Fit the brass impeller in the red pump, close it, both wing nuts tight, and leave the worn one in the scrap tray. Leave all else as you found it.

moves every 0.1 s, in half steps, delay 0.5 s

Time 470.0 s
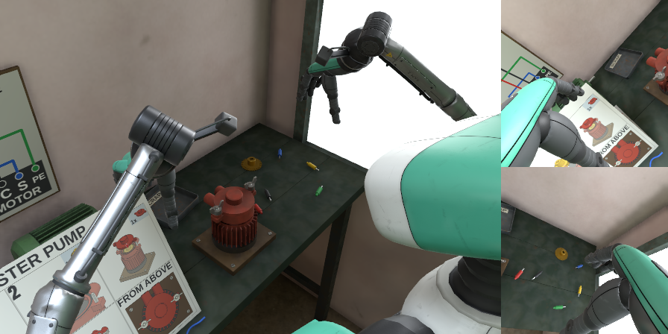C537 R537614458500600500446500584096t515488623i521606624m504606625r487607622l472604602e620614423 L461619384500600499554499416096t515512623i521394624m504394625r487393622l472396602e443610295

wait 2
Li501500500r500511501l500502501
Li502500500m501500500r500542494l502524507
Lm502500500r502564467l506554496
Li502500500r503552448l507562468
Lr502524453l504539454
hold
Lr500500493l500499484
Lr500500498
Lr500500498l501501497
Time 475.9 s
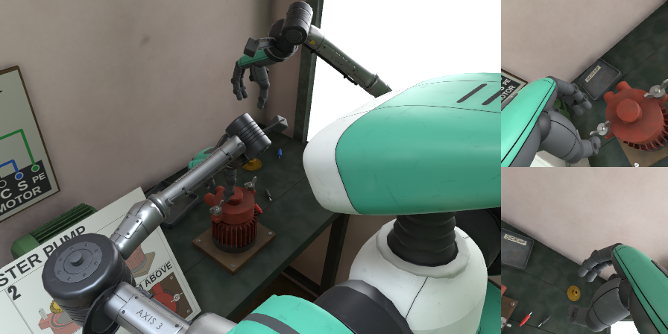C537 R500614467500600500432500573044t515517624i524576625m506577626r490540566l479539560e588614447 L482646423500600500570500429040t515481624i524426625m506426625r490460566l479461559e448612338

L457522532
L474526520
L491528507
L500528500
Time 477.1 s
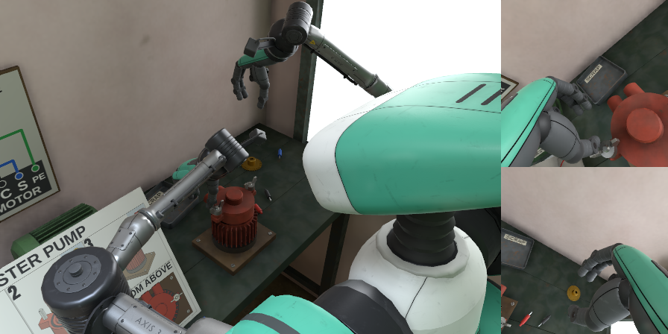C537 R500614467500600500432500573044t515517624i524576625m506577626r490540566l479539560e588614447 L473657427500600500570501429037t517478624i524426625m506425625r490460566l479461559e447616337

L511502533
L499500534t503501500
L489498535t504498500
L473496528t505496500
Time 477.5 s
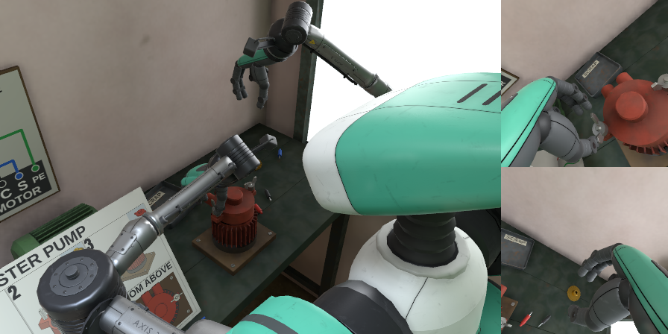C537 R500614467500600500432500573044t515517624i524576625m506577626r490540566l479539560e588614447 L479657424500600500570500429039t513480624i524426625m506425625r490460566l479461559e446616335

L463494515t504494500
L458494496t503492500
L460494478t500492499
L473496463t498492499
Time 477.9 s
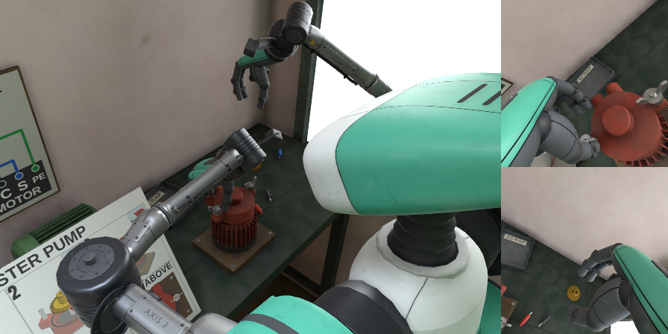C537 R500614467500600500432500573044t515517624i524576625m506577626r490540566l479539560e588614447 L480658431500600500570500428046t513487625i524426625m506425625r490460566l479461559e451616342

L486498457t496495499e477496464
L508500457t494498499e482496472
L525502464t494502500e491498485
L540504482t495504500
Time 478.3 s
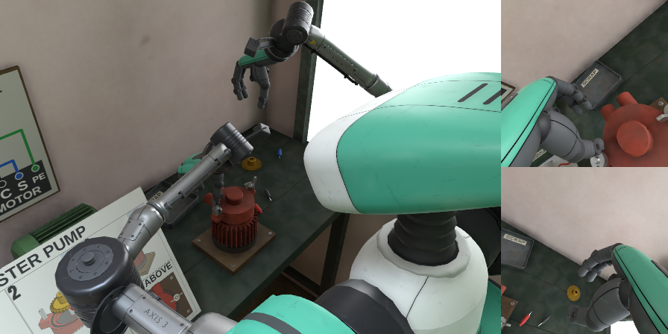C537 R501614467499600500432500573044t515517624i524576625m506577626r490540566l479539560e588614447 L474657432500600500570500428043t519483625i524426625m506425625r490460566l479461559e450616341

L544504500t497507501
L539504516t499508501
L528504525t501508501
L515502532
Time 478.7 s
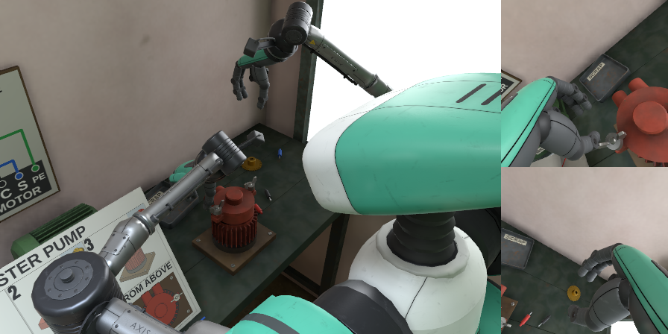C537 R500614467500600500432500573044t515517624i524576625m506577626r490540566l479539560e588614447 L472657424500600501570501429033t517474623i524426625m506425625r490460566l479461559e445615334

L505500535t504504501
L491498535t505501501
L479496532t507498501
L466494519t506495500
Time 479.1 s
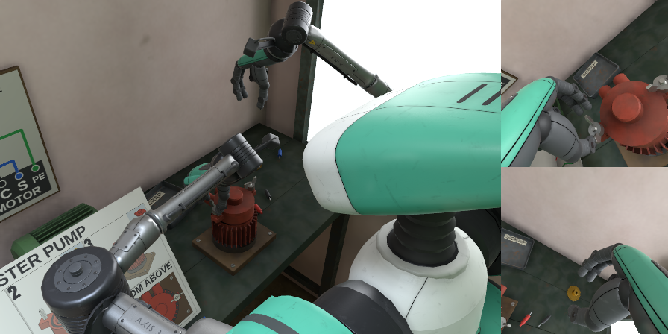C537 R500614467500600500432500573044t515517624i524576625m506577626r490540566l479539560e588614447 L480657425500600500570500429038t511479624i524426625m506425625r490460566l479461559e447616337

L458494502t504492500
L457496484t502491499
L467496469t499491499e475494464
L482496458t497493499
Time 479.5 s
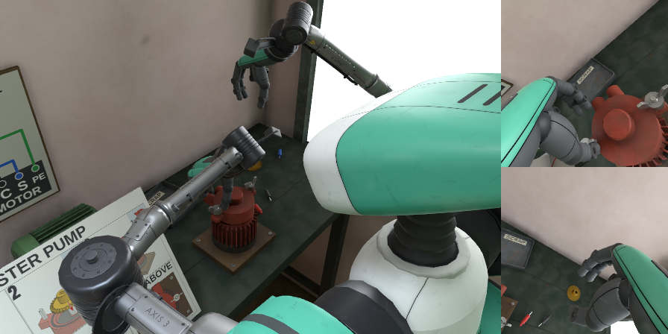C537 R501614467500600500432500573044t515517624i524576625m506577626r490540566l479539560e588614447 L480658431500600500570500428047t512488625i524426625m506425625r490460566l479461559e450616342

L500498454t494495499
L522502462t494499500
L535504473t494503500
L541504494t496506501
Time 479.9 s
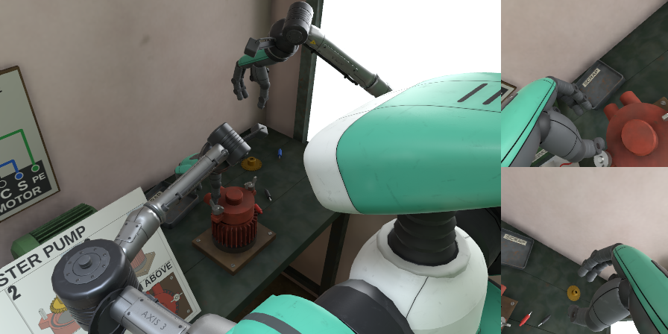C537 R501614467499600500432500573044t515517624i524576625m506577626r490540566l479539560e588614447 L473657431500600500570500429042t521483625i524426625m506425625r490460566l479461559e449616340

L539504510t497508501
L530504523t500508501
L521504530t502507501
L509502535t504505501
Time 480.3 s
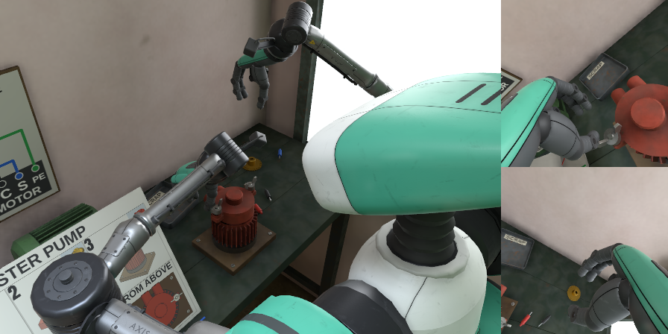C537 R500614467500600500432500573044t515517624i524576625m506577626r490540566l479539560e588614447 L474656423500600500570501429032t516473623i524426625m506425625r490460566l479461559e445615334

L499498536t505502500
L481496532t506499500e507490511
L470496523t506496500
L459494508t505493500
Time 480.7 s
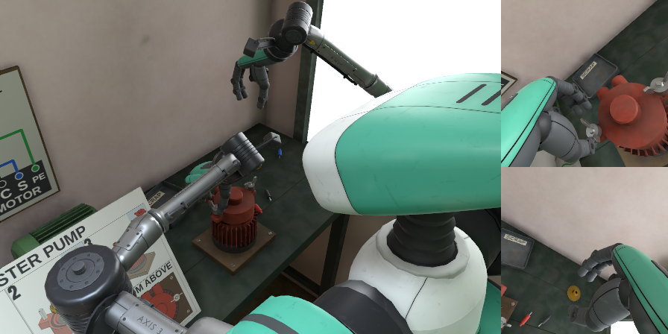C537 R500614467500600500432500573044t515517624i524576625m506577626r490540566l479539560e588614447 L480657426500600500570500429040t510480624i524426625m506425625r490460566l479461559e448616338

L457494490t503492500
L464494473t500491499
L475496462t497492499
L494498455t495494499
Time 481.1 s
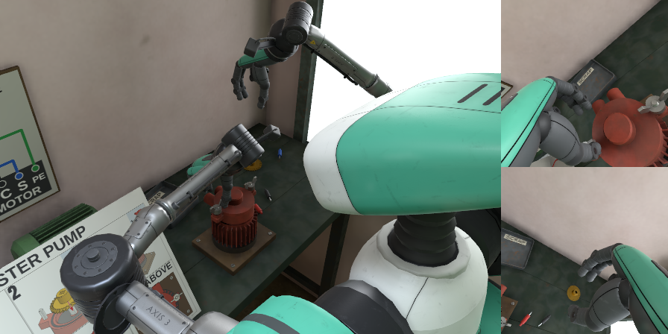C537 R501614467500600500432500573044t515517624i524576625m506577626r490540566l479539560e588614447 L479657432500600500570500428047t514488625i524426625m506425625r490460566l479461559e451616342

L512500457t494498500
L533502469t494502500
L539504486t495505501
L532504501t497506501e509496517
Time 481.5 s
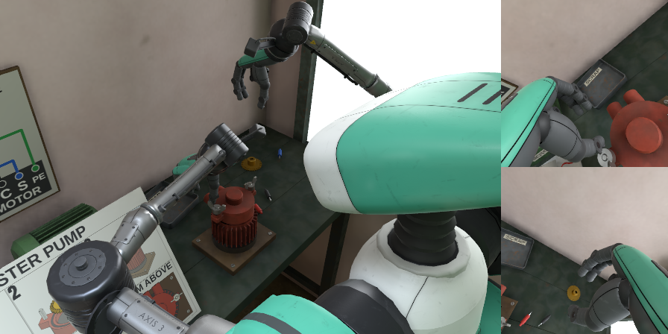C537 R501614467500600500432500573044t515517624i524576625m506577626r490540566l479539560e588614447 L472656430500600500570500429040t521481624i524426625m506425625r490460566l479461559e448615338

L517502510t499507501
L505500511t501507501
hold
Lt503505500
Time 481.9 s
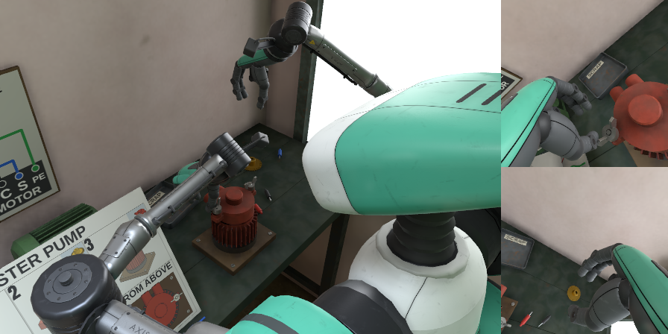C537 R500614467500600500432500573044t515517624i524576625m506577626r490540566l479539560e588614447 L475656423500600500570501429033t515474623i524426625m506425625r490460566l479461559e445616334

Lt504503500
Lt505503500
hold
L506500505t505501500
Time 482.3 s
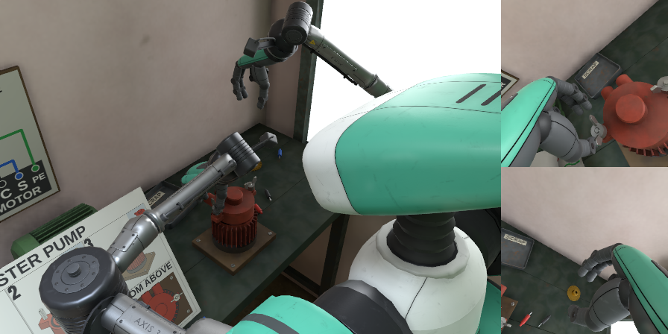C537 R500614467500600500432500573044t515517624i524576625m506577626r490540566l479539560e588614447 L478657424500600500570500428039t511480624i524426625m506425625r490460566l479461559e447615336

L518500522
L523502536
L510500541t505499501
L489498535t505497501
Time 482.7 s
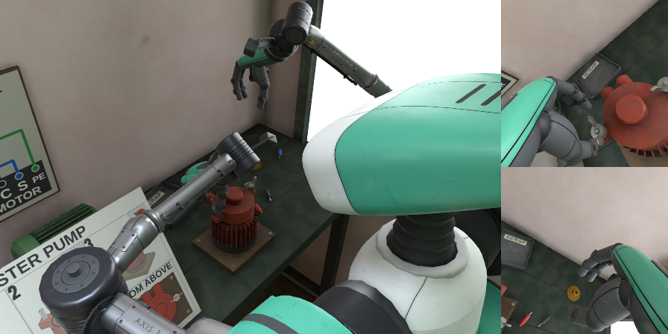C537 R500614467500600500432500573044t515517624i524576625m506577626r490540566l479539560e588614447 L478657424500600500570500428042t513482624i524426625m506425625r490460566l479461559e447615336

L470496523t503495500
L459496508t502493500
L457494490t500492499
L464494475t498492499e477494466
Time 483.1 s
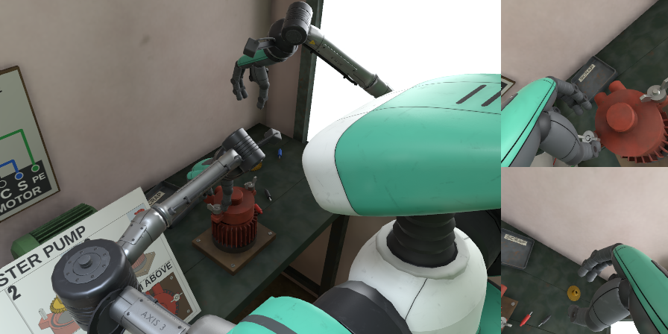C537 R501614467500600500432500573044t515517624i524576625m506577626r490540566l479539560e588614447 L481657430500600500570500428045t515486624i524426625m506425625r490460566l479461559e450616341

L477496462t496494499
L496498457t495497500
L516502457t494500500
L531502469t494503500
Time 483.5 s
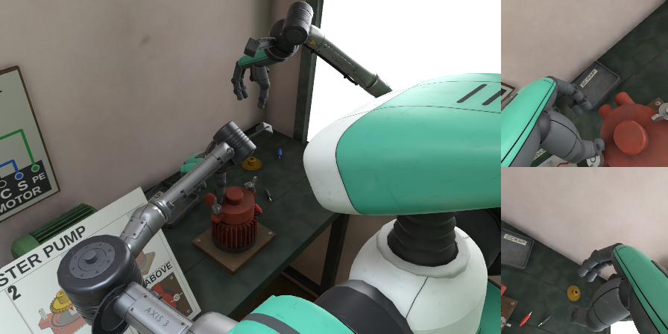C537 R501614467500600500432500573044t515517624i524576625m506577626r490540566l479539560e588614447 L475656433500600500570500428044t520484625i524426625m506425625r490460566l479461559e450616341

L539502488t496505500
L541502508t500504500
L534504521
L522504528
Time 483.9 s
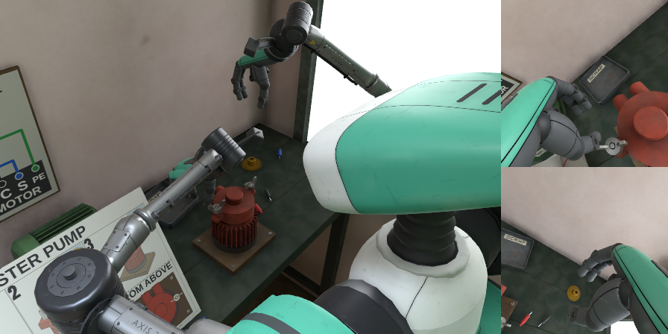C537 R500614467500600500432500573044t515517624i524576625m506577626r490540566l479539560e588614447 L472656426500600500570501429034t518475624i524426625m506425625r490460566l479461559e446615335

L509502531
L508500523500504500500t501496500i500504500m500504500
L518498498500516500500t500490500i500510500m500510500e496494496
L520500476502526500500t500489500i500512500m500512500e482496474
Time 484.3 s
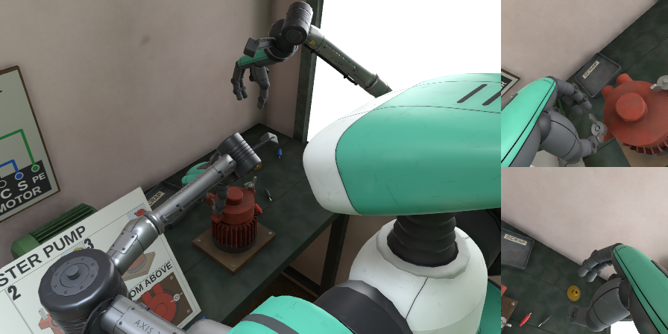C537 R500614467500600500432500573044t515517624i524576625m506577626r490540566l479539560e588614447 L479656424500600500570500428039t514479624i524426625m506425625r490460566l479461559e447616336

L503508466502530500500t500490500i500512500m500512500
L489512471500524500500t500492500i500506500m500505500
L486508481500514500500t500498500i500505500m500505500
L491502491t499501500i500501500m500503499
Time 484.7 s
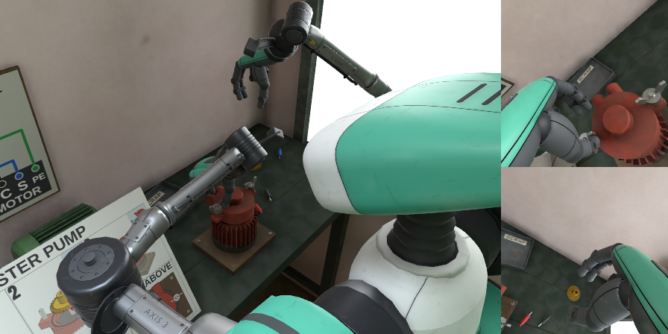C537 R500614467500600500432500573044t515517624i524576625m506577626r490540566l479539560e588614447 L482657429500600500569500427036t515479624i524428625m506427625r490460566l479461559e450616341

L494502497t499494497i499504498m500506497r500499498l500500499
L496502498498498498500t500487495i498507497m500508496r500500497l501500497
L498502498498494498500t500484495i498508497
L498500498500486500500i498508497m499508497r500500497
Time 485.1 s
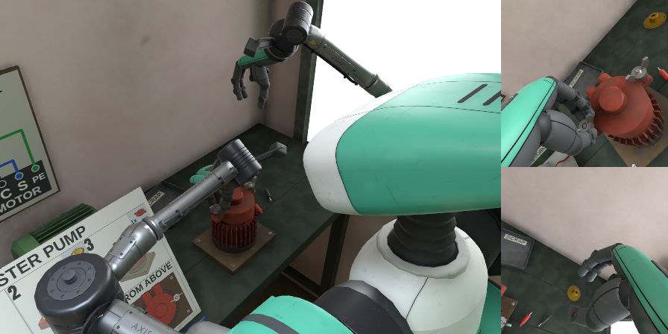C537 R500614467500600500432500573044t515517624i524576625m506577626r490540566l479539560e588614447 L483658423499600501554501416014t516468624i524440626m506437626r490460566l479461559e446616334

L498498498500474500500r500500497l501500498
L498496498500466500500l500500498
L496496498500464500500r500500497l500500498
L496494498500464500500m500509496l500500498
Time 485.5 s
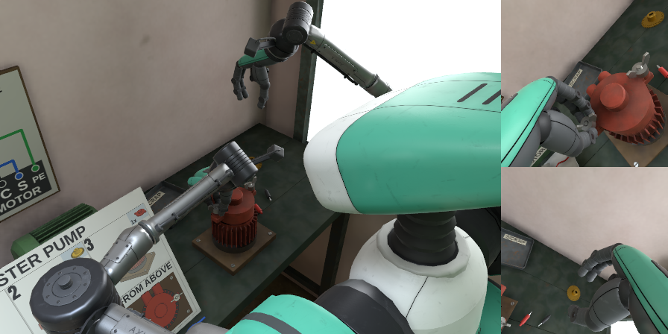C537 R501614467500600500432500573044t515517624i524576625m506577626r490540566l479539560e588614447 L482659423500600500553500415013t516468624i524441625m506440625r490460564l479461557e445617332

L496494496500462500500e518492528
L498494496500468500500i499507498r500499497l500499498
L498494498500480502500
hold
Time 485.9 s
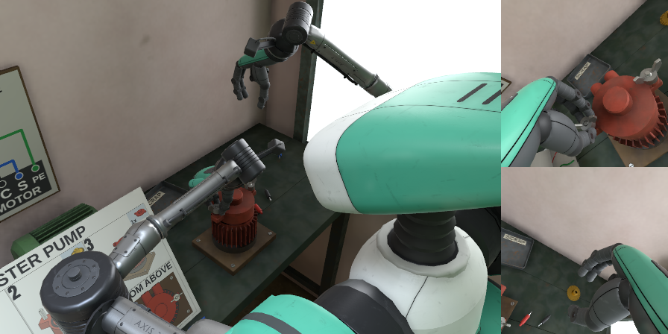C537 R501614467500600500432500573044t515517624i524576625m506577626r490540566l479539560e588614447 L482659423500600500567500426012t515467624i523441625m506439625r490460561l479461555e447617336

Lt502490497i499505498m500506497r500499499l500499499
hold
R501508494t500501500i500499500m500498499 L500490496t502487496i498507498m500507497r500499499l500499499
R500528480t500506500i500497500m500496499l500500499 L501466486t502488496r499499499
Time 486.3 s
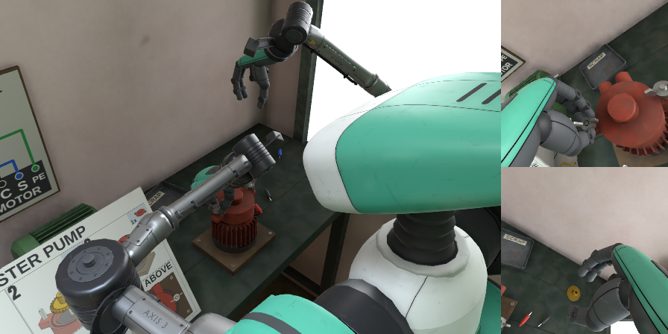C537 R500614467500600500432500573044t515517624i524576625m506577626r490540566l479539560e588614447 L482658423500600501582500443012t514467624i524441625m506440625r490460558l479460553e450617340

R501550464t500501500i500499500m500499499l501500500 L501448466500496500500t501487496e487468487
R500568452500498500500t500506500i500497500m500497500l500500499 L502450430500492500500t500489496m500506497r499499499e475446466
R501576446t500499500i500501500m500501500r500500501l500500501 L504478408500490500500t501490497i499507498m500505498e470436451
R501578446500498500500 L504520412498488500500t501488496m500506497e474450453
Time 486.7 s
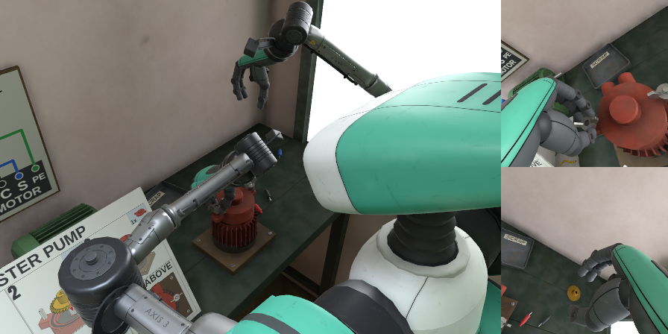C537 R500614467500600500432500573044t515517624i524576625m506577626r490540566l479539560e588614447 L482658423499600500583501445012t515468624i524441625m506440625r490459557l478459551e450616341

R501580446i500501500 L504562430498486500500t502486496i499507497m500507497r500499500e485472470
R501580448498498498500 L502592454498486498500t502485495i498508497e493502487
R498574452 L501606472498486498500e498530500
R500562458500498500500 L500612478498486500500t502487496i498507498m500506498e501548506
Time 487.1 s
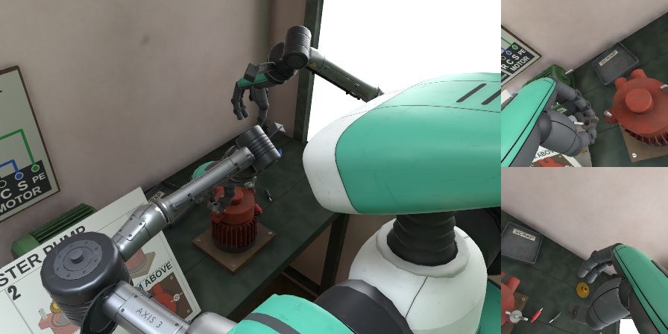C537 R500625460499600500431499572037t515522624i524573625m506573625r490540565l479539559e591619446 L482649413499600501585501448012t515468624i524441625m506440625r490458556l478459551e448611338

R501546468 L502610478500488500500t502486496e505554509
R501522484 L504604478500488500500i498508497m500507497e505550507
L502590482500490500500
R500498500 L501564490500494500500t502488496
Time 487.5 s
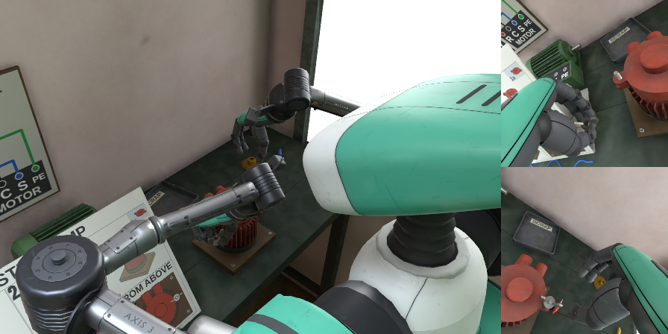C537 R500642449500600500430500572040t515520624i524574625m506575625r490540566l478539560e596626445 L482663400500600501590500456011t514468624i524442625m506441625r490457556l478459551e444604331

L500544496t502486495
L500534498t502487496i499507497
L500528498t501493498i499504499m500504499
Lt500499500i500501500m500501500
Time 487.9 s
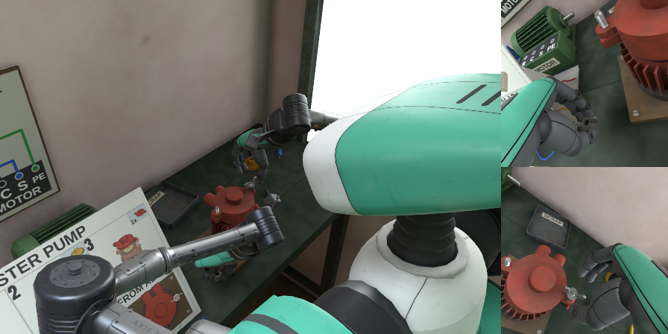C537 R500650443500600500430499571040t515520624i524574625m506575625r490540566l478539560e597630444 L483685396500600500593500464012t515468624i524441625m506440625r490457556l478459551e444615332

L500504500t500501500i500499500m500499500
Lt501501500i500498500m500498500
Lt501502500i500497500m500498500
Lt501503500i500497500m500497500
